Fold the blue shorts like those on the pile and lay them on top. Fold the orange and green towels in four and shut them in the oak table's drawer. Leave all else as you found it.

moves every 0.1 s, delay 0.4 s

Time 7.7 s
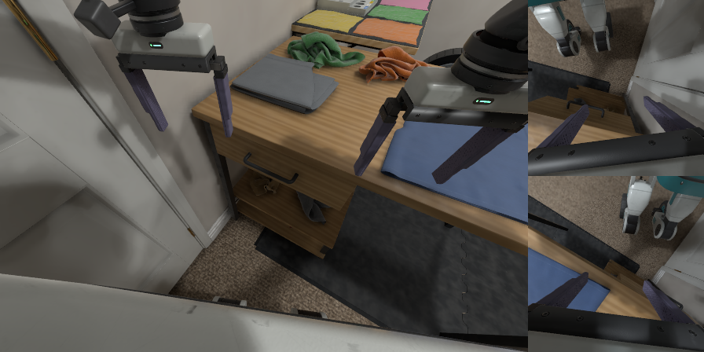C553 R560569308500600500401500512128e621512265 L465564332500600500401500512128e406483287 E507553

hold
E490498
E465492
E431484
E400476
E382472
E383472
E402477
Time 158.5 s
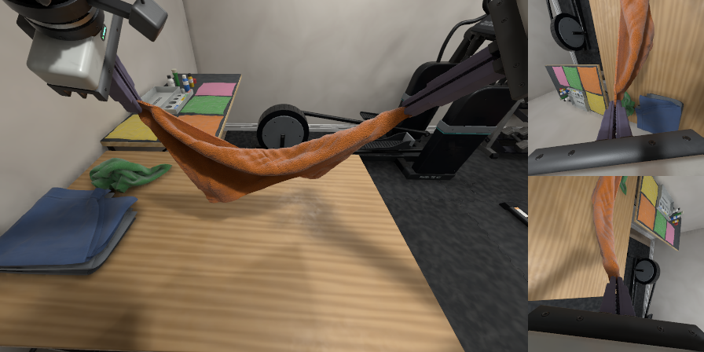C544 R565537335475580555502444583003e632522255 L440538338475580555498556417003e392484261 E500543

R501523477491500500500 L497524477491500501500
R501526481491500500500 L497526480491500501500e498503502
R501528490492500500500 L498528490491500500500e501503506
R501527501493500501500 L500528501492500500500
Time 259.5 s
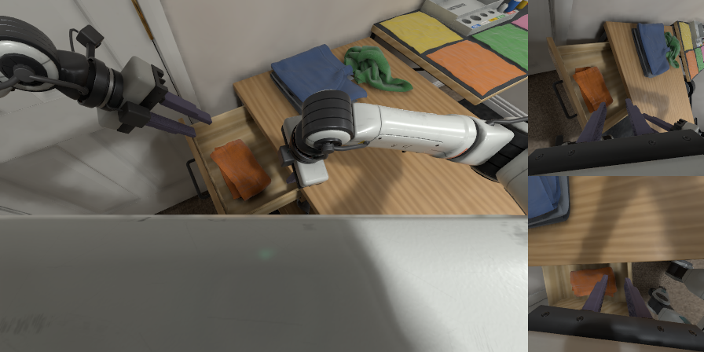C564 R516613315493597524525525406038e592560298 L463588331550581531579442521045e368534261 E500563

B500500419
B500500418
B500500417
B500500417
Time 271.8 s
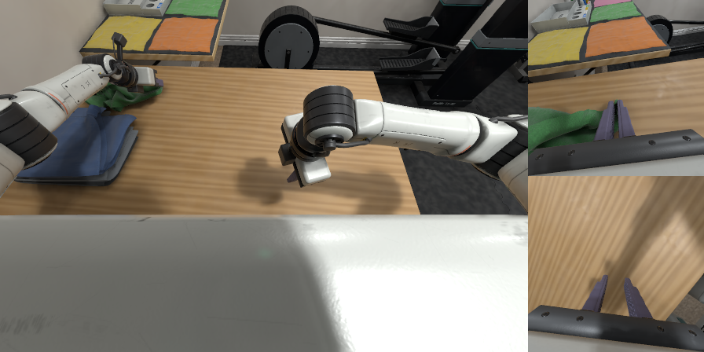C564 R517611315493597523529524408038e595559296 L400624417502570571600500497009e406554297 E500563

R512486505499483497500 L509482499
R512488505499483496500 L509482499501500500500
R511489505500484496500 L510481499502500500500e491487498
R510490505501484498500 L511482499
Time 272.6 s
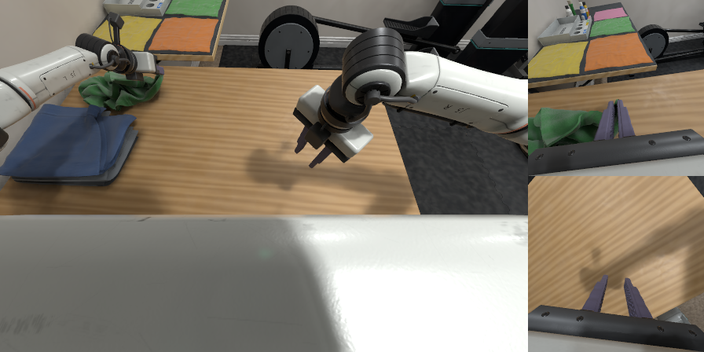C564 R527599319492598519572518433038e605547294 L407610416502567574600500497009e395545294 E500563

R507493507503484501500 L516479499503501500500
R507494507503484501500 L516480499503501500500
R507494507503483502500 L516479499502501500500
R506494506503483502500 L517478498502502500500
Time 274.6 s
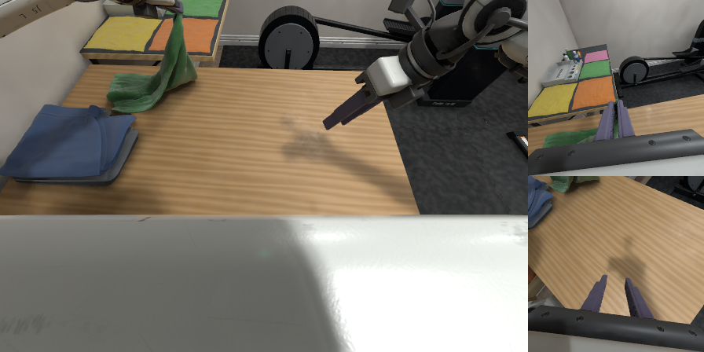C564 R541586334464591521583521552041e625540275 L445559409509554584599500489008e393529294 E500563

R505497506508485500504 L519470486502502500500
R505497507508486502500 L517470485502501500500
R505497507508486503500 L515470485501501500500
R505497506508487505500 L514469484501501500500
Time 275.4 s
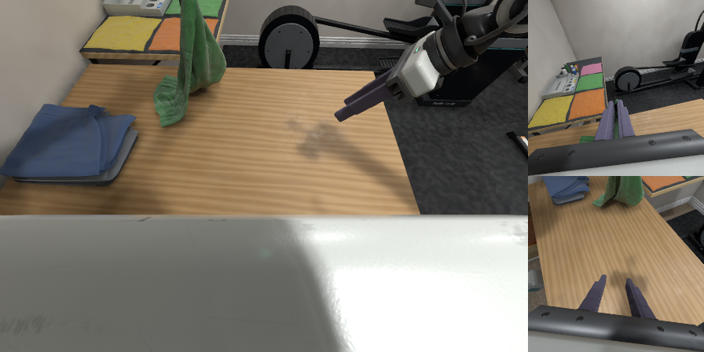C564 R546582339453585523554508584045e628541270 L460534398512550586599500487008e395519295 E500563

R504497505508488507504 L511471478
R503497505508488507500 L510471478501501499500
R503497505508488507500 L509472477501501499500
R503498504508488507500 L508472477501501500500
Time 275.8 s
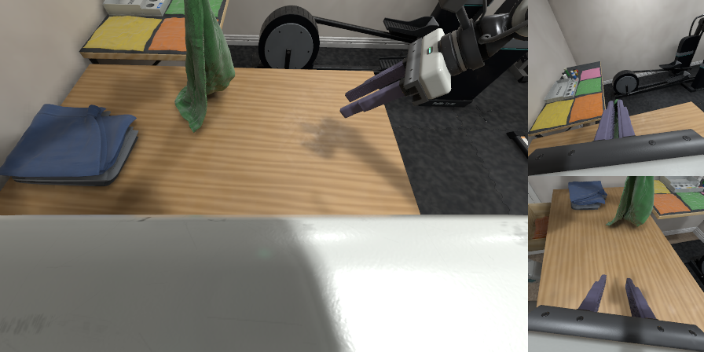C564 R548581342438575522535500594047e630542265 L467520388513548587599500485008e396511294 E500563

R504498504507489507500 L508473476501501500500
R503498503506490506500 L506477479501501500500
R502499503505492504500 L504481483
R501500502504494503500 L503487487501500500500
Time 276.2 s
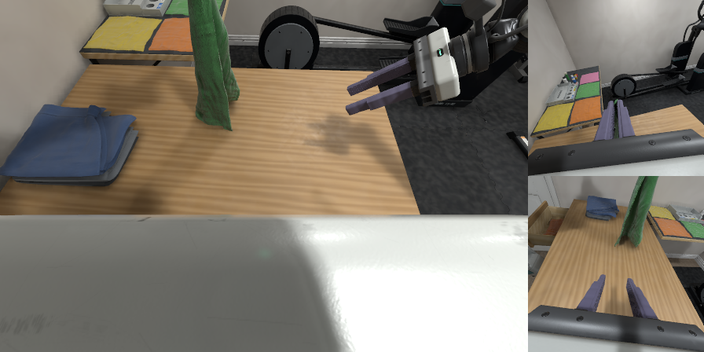C564 R549580345427566518518492598049e629545265 L471507379514546588599500484008e398505292 E500563

R502499501503496502500 L502491491
L501495496
hold
hold
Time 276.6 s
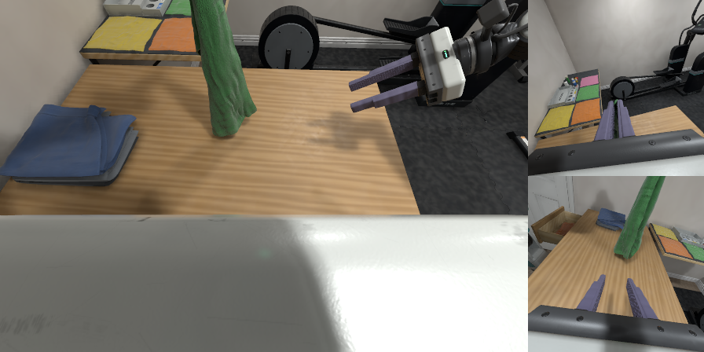C564 R550579346420558513505485599049e628548266 L473498370515544588599500483008e398500291 E500563

hold
hold
hold
hold
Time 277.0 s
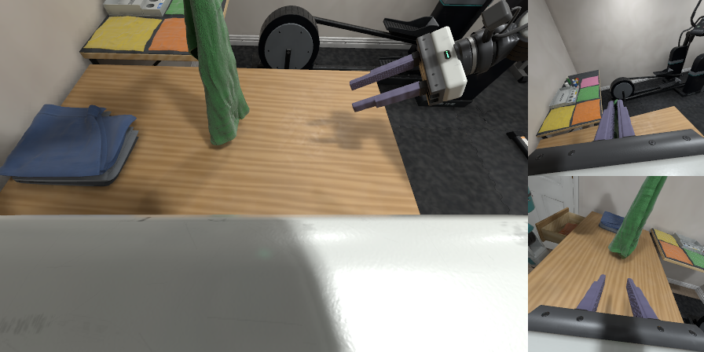C564 R551579346418557512503483598049e628548267 L474496368515544589599500484008e399500291 E500563

hold
hold
hold
hold
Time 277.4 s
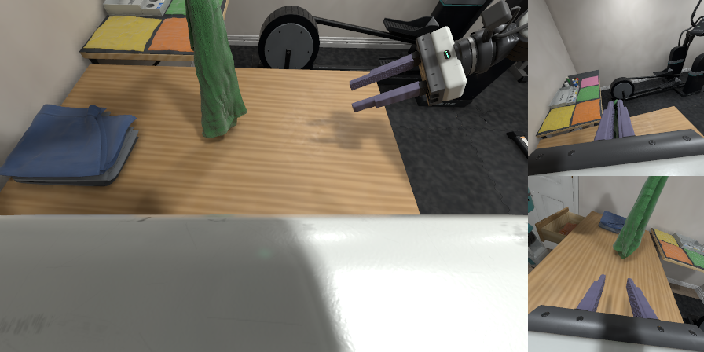C564 R551579346419557512503483598049e628548267 L474496368515544589599500484008e399500291 E500563

hold
hold
hold
hold
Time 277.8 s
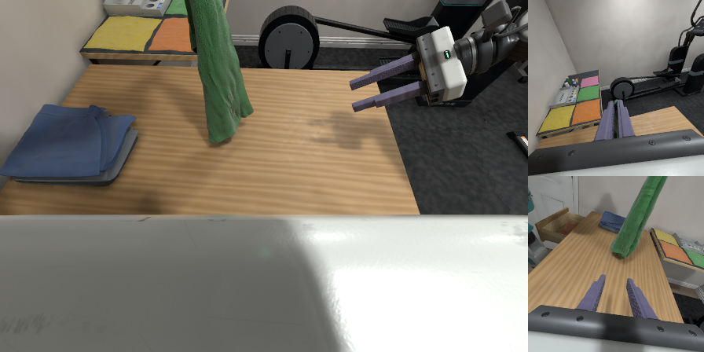C564 R551579346419557512503483598049e628548267 L474496368515544589599500484008e399500291 E500563

hold
hold
hold
hold
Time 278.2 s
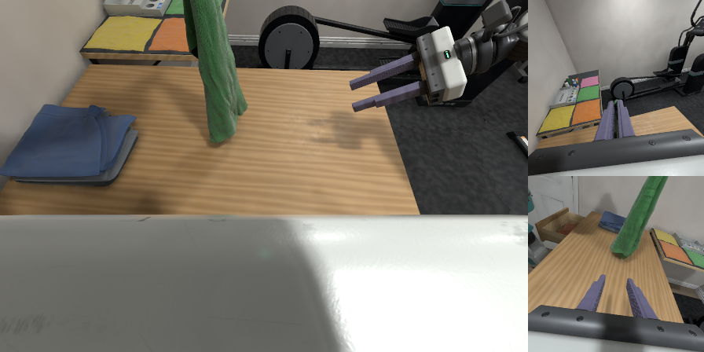C564 R551579346419557512503483598049e628548267 L474496368515544589599500484008e399500291 E500563

hold
hold
hold
hold
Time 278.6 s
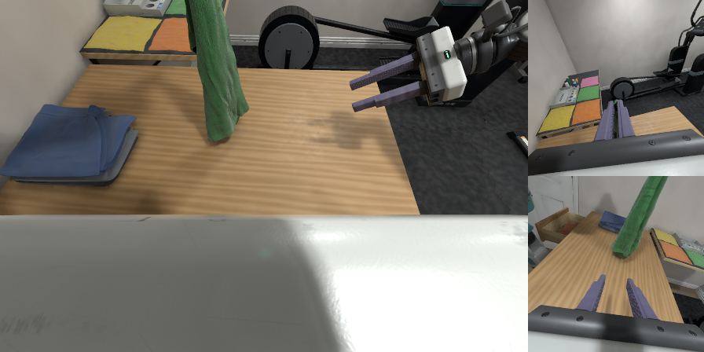C564 R551579346419557512503483598049e628548267 L474496368515544589599500484008e399500291 E500563

hold
hold
hold
hold
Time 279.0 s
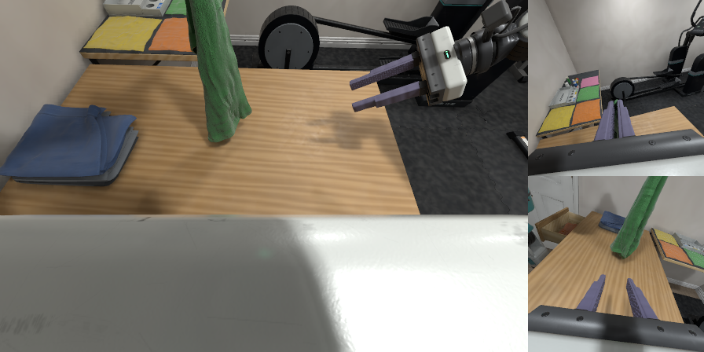C564 R551579346419557512503483598049e628548267 L474496368515544589599500484008e399500291 E500563

hold
hold
hold
hold
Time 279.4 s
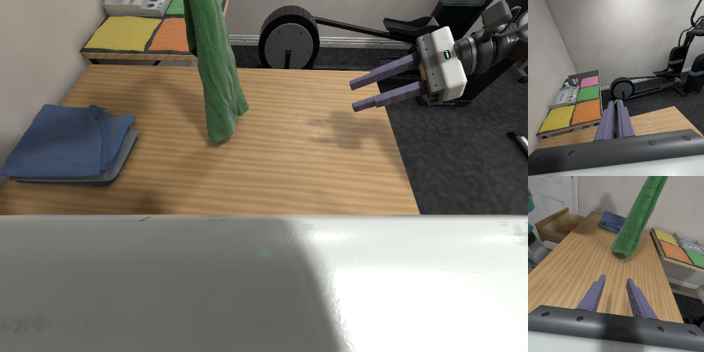C564 R551579346419557512503483598049e628548267 L474496368515544589599500484008e399500291 E500563

hold
hold
hold
hold
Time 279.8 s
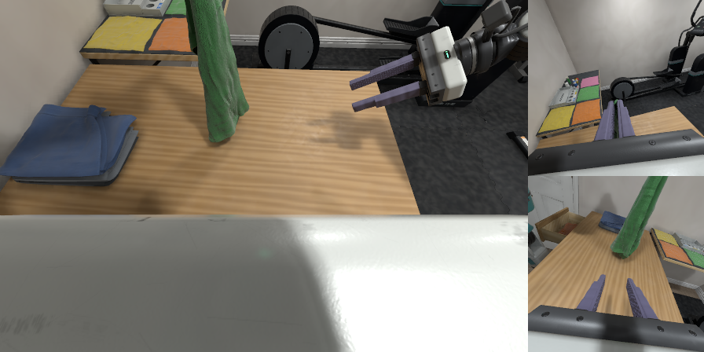C564 R551579346419557512503483598049e628548267 L474496368515544589599500484008e399500291 E500563

hold
hold
hold
hold
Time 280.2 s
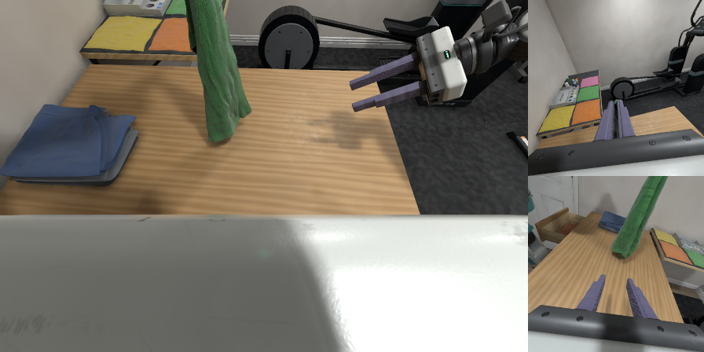C564 R551579346419557512503483598049e628548267 L474496368515544589599500484008e399500291 E500563

hold
hold
hold
hold
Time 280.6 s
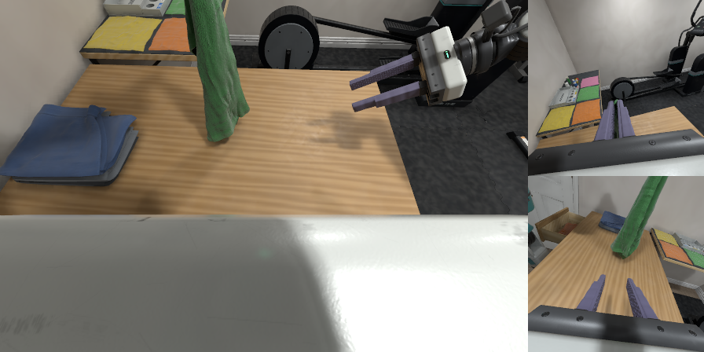C564 R551579346419557512503483598049e628548267 L474496368515544589599500484008e399500291 E500563

hold
hold
hold
hold
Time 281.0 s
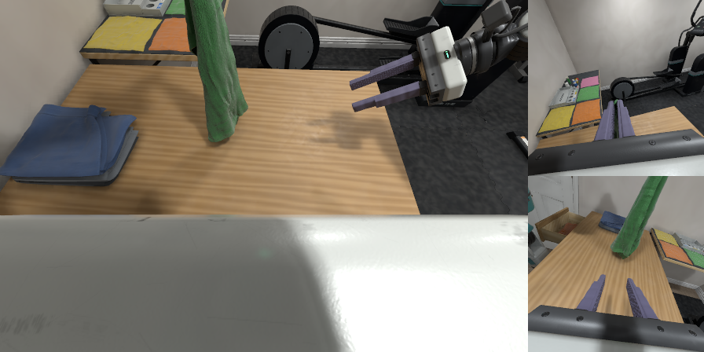C564 R551579346419557512503483598049e628548267 L474496368515544589599500484008e399500291 E500563

hold
hold
hold
hold
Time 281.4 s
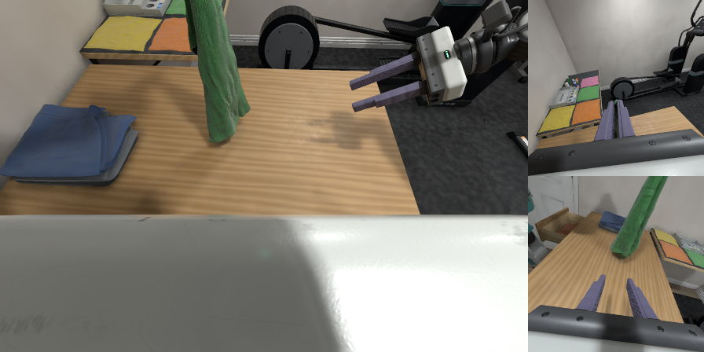C564 R551579346419557512503483598049e628548267 L474496368515544589599500484008e399500291 E500563

hold
hold
hold
hold
hold
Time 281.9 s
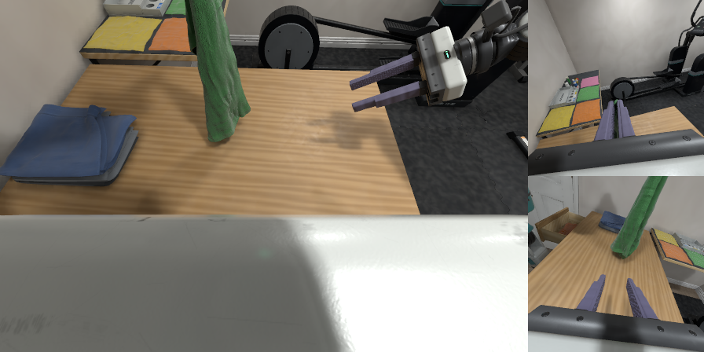C564 R551579346419557512503483598049e628548267 L474496368515544589599500484008e399500291 E500563

hold
R496501500500500501500 L499499498500502500500
R492503500499500502500 L498498496500504500500
R487504499499500503500 L497497493499506501500
R483505498498500504500 L496496491499507501500
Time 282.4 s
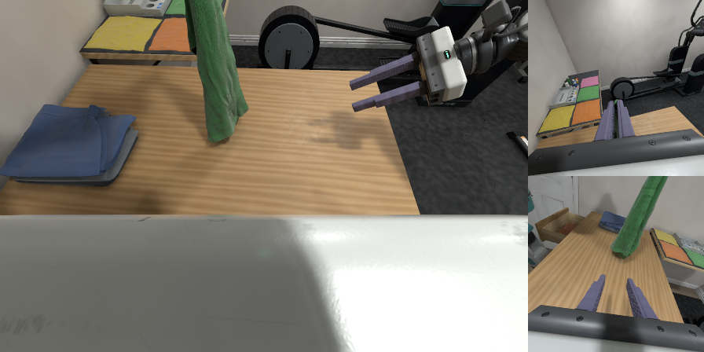C564 R551579346419557512503483598049e628548267 L474496368515544589599500484008e399500291 E500563

R480506498498499505500 L496495490499508501500
R479507498498499505500 L495496489499509501500
R478507498498500505500 L495495489498509500500
R478507498498500506497 L495495488498509500500
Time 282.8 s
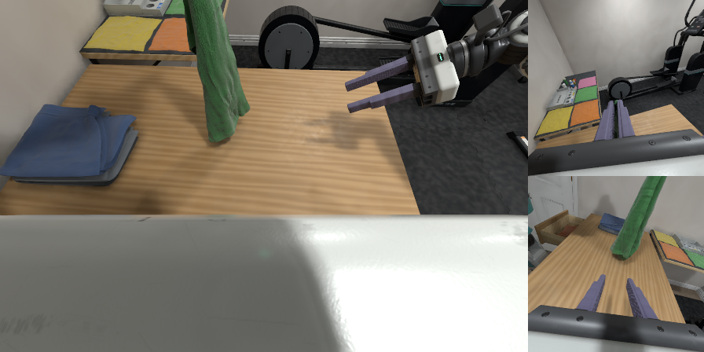C564 R546580346417554512503484599049e627551268 L473495366520545587597500477008e395501289 E500563

R478507498498500506500e494508505 L495495488499509501500
R479507498497500505500 L495496489499509501500
R478506498497499505500 L494495489498509501500e489502490
R478507499498499505500 L494495488498510501500
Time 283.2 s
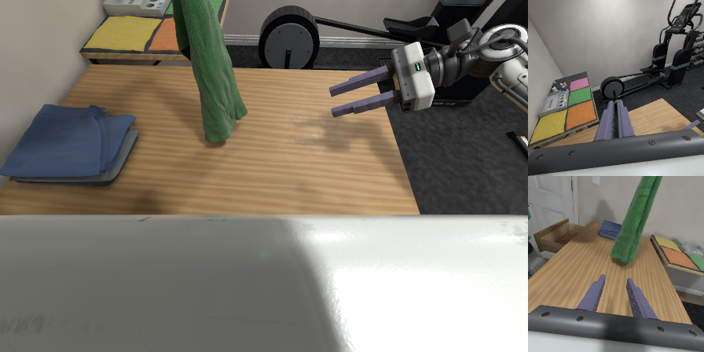C564 R537583345413548509503488599049e624555270 L471493362531547583594500465008e390503285 E500563

R478507499498500506500 L495495488499510501500
R478507498498500506500 L495495488499509500500
R479507498498500505500 L495495488498509500500
R479507498498500505500 L494496488498509501500
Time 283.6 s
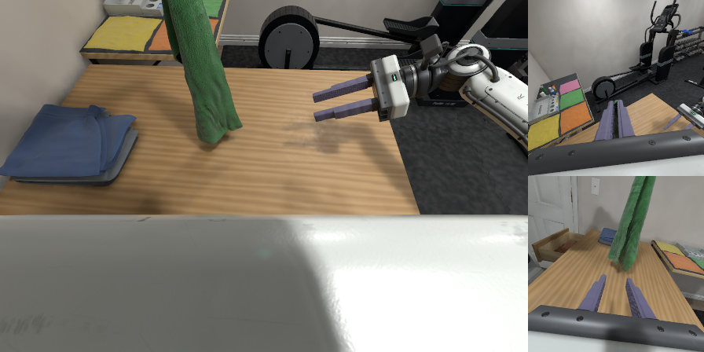C564 R529586344409542507504492600046e621558272 L469492357540549578589501454008e386504282 E500563

R478507498498500505497 L494496488499509501500
R479506498498499505500 L495495488499509501500
R482506498498499505500 L495495490499508501500
R485505499498500504500 L496496492499506500500
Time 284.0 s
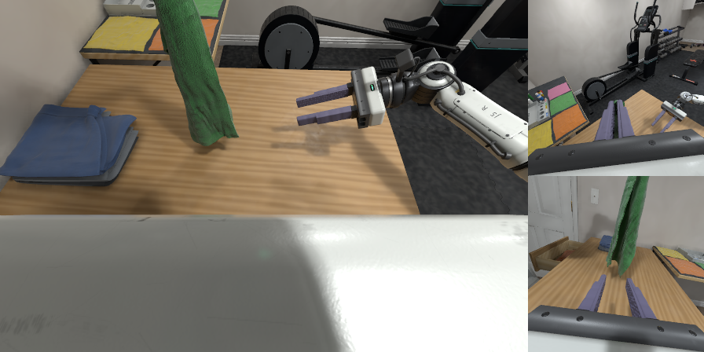C564 R518589343406533505504495600046e616565274 L466489351551551570581500441008e382506279 E500563

R489503500 L498498493499505500500
R493502499499500501500 L498499495
R496501499 L499499498500502500500
R499501500500500501500
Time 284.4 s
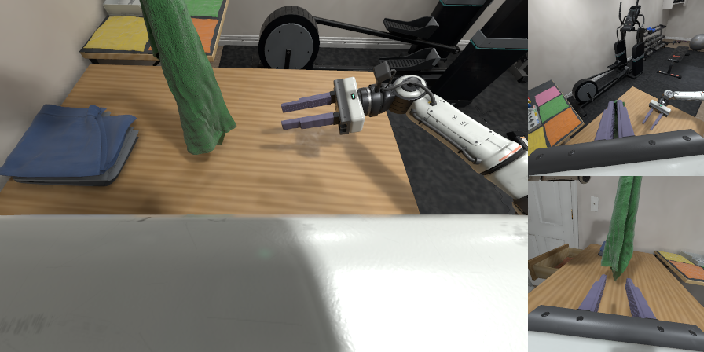C564 R510592343404527503503499600043e612569275 L464488347558552563573501432008e381507278 E500563

R500500500
hold
hold
hold
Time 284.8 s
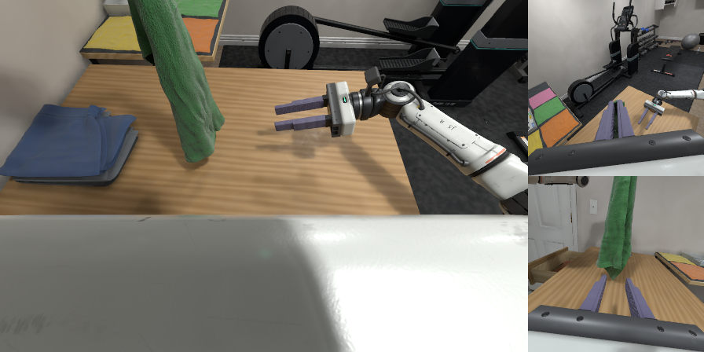C564 R507593343403525503503500600043e610571276 L463487345561553560570500429007e380508277 E500563

hold
hold
hold
hold
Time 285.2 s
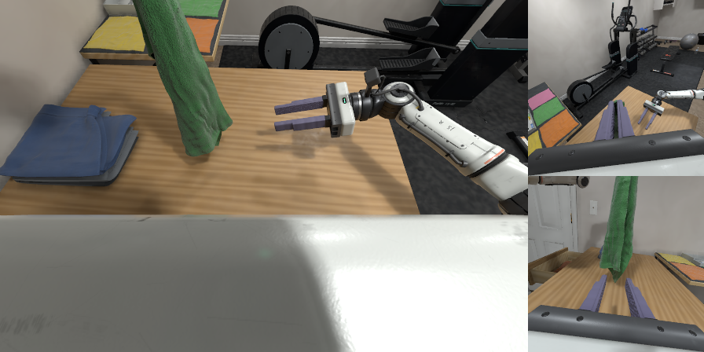C564 R507593342403524503503500600043e610571276 L463487345561553559570500428007e380508277 E500563

hold
hold
L500500500
hold
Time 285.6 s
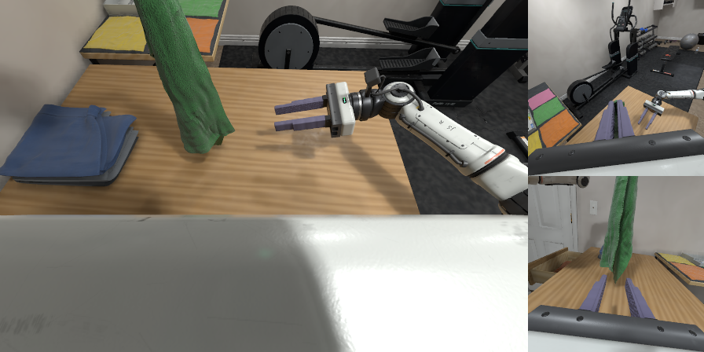C564 R507593343403524503503500600043e610571276 L463487345561553559570500428007e381508277 E500563

hold
hold
hold
hold
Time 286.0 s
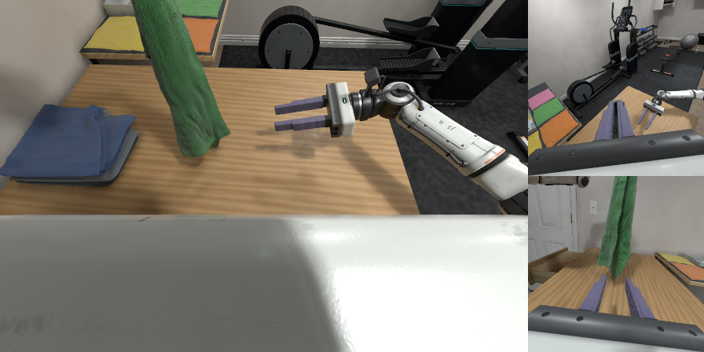C564 R507593343403524503503500600043e610571276 L463487345561553559570500428007e380508277 E500563

hold
hold
hold
hold
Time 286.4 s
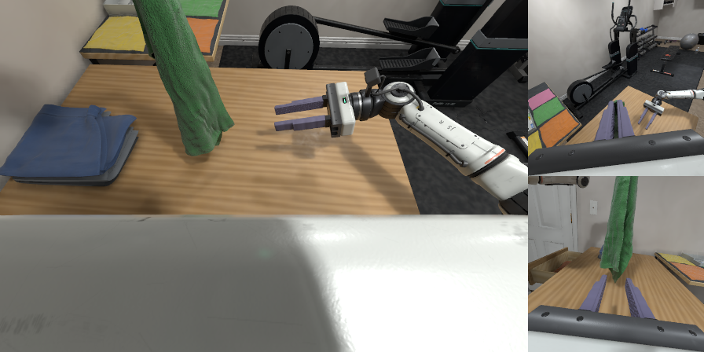C564 R507593343403524503503500600043e610571276 L463487345561553559570500428007e380508277 E500563

hold
hold
hold
hold
